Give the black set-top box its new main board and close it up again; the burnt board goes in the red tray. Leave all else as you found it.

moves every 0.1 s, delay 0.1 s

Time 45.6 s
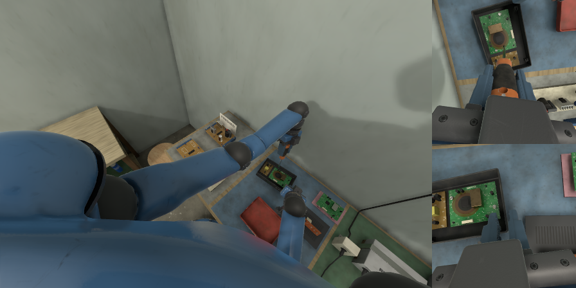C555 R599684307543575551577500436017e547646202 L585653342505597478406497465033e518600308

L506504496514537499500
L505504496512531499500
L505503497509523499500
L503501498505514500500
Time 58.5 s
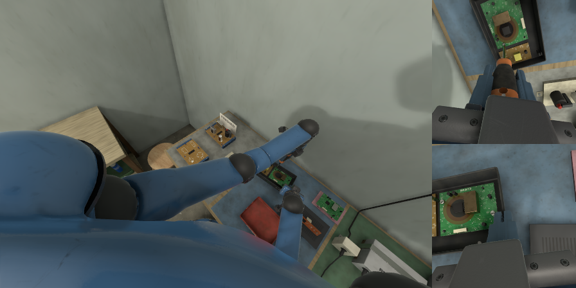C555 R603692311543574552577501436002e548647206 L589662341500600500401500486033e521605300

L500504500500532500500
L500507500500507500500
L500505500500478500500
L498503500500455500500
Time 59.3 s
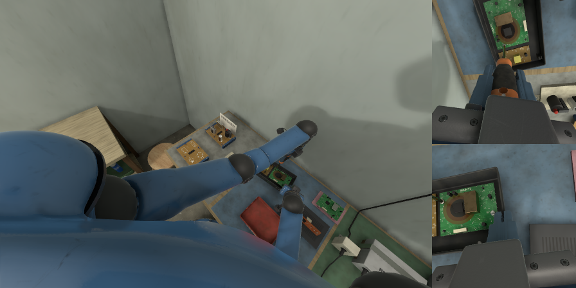C555 R603692311543574552577501436002e548647206 L589664341501600499419500441033e521606300

L499503499500443501500
L498503499500443500500
L498503499500444500500
L499503499500443501500
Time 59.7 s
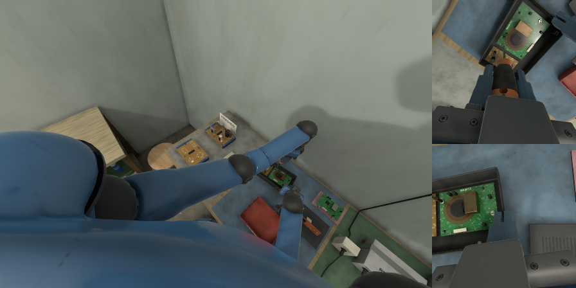C555 R603692311543574552577501436002e548647206 L589663340501600500492500400033e520607299

L500503499500443501500
L499503499500443501500
L499503500500443501500
L499503500500443501500
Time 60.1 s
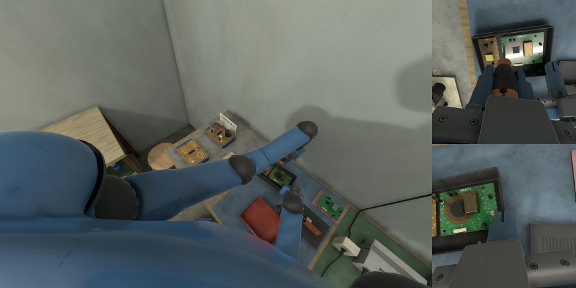C555 R603692311543574552577501436002e548647206 L589663340501600500562499422033e520607299

L499503500500443501500
L499503500500444501500
L499503500500443501500
L500503500500443501500
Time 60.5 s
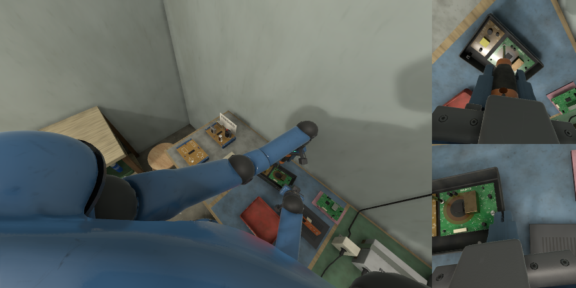C555 R603692311543574552577501436002e548647206 L590663340501600500600499495033e520606299

L500503500500443501500
L499503500500444501500
L499503500500444501500
L499502501500447501500
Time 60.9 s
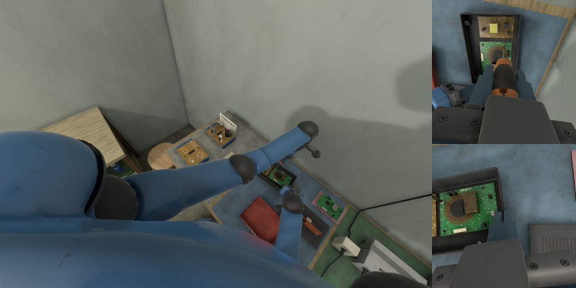C555 R603692311543574552577501436002e548647206 L590663340501600500569499572033e521606299

L499498500500466501500
L499495500500492501500
L499494499500521500500
L499496499500544500500
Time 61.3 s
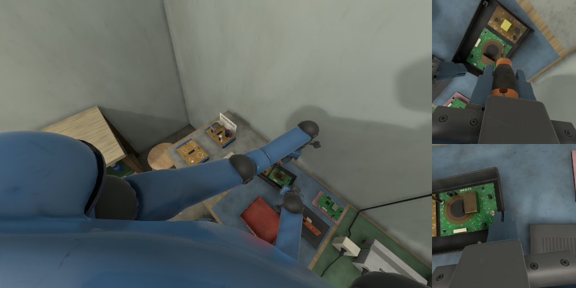C555 R603692311543574552577501436002e548647206 L590663340500600500527500596033e521605299

L499499499500554500500
L500499499500556500500
L499500500500556500500
L499500500500555500500
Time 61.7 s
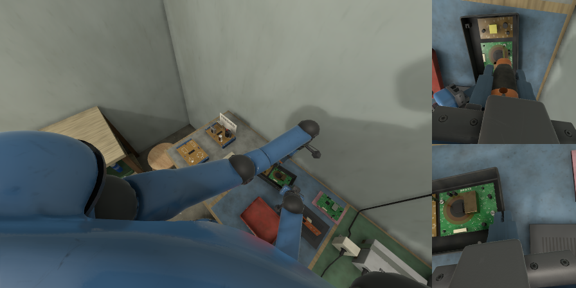C555 R603692311543574552577501436002e548647206 L589662340500600500586500551033e521606299

L499500500500555500500
L499499500500556500500
L498499500500556500500
L499500500500555500500
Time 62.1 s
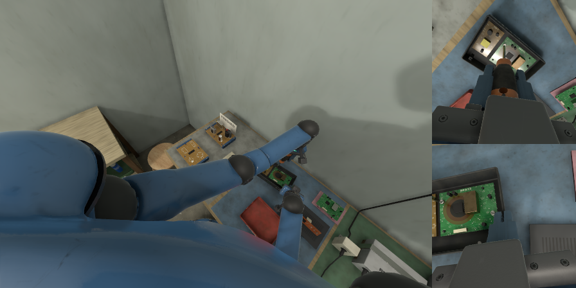C555 R603692311543574552577501436002e548647206 L589662340500600500595500468033e520606299

L499500500500556500500
L499499501500556500500
L499500501500556500500
L500500501501556500500
